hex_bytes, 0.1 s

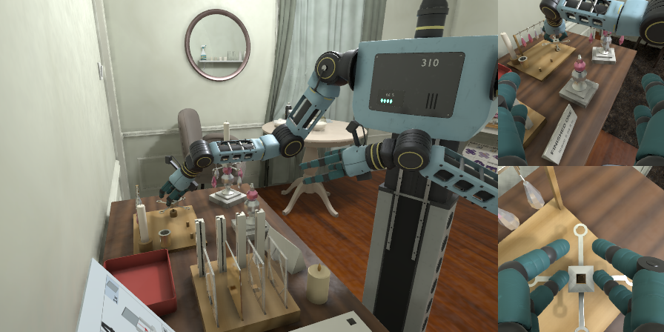R -276 441 957, -58 78 25, 40 0 92, 20, tips 19 -18 131, 19 18 131, -19 20 132, -19 -21 132. L 181 252 730, -71 37 60, 65 0 76, 112, tips 19 66 131, 19 -66 131, -19 -66 131, -19 66 131. Base. Camera 1306, 0 32 95, 100 0 0

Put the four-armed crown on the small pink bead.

7C37F77328E47FF6E9D14800800800800800800800800800800800800800800800800800800000800800800800800800800800800800800800800800800
